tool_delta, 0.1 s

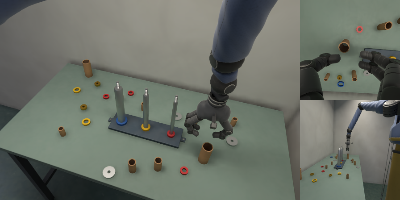R 228 692 509, -1 100 0, -96 -1 28, 48, tips 0 -36 159, 15 34 160, -15 34 160. Base. Camera 859, 2 71 71, 100 -2 0

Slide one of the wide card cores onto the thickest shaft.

R507474533501500504501t500500500i500501500m500501500 B500500500
